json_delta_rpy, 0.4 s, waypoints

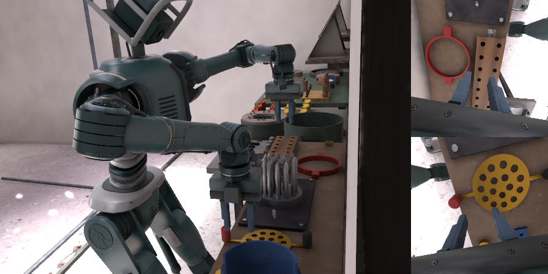R 358 -245 65, 1 0 -100, 100 2 1, 44. L 391 253 171, 0 1 -100, -99 14 0, 30. Base. Camera 585 -1039 540, -33 90 -30, 94 32 -8

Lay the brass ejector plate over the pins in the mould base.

{"right": {"position": {"x": -39.7, "y": 21.7, "z": -1.1}, "rotation": {"roll": 0.0, "pitch": -0.1, "yaw": 2.5}}, "left": {"position": {"x": -0.1, "y": -0.1, "z": 0.1}}}
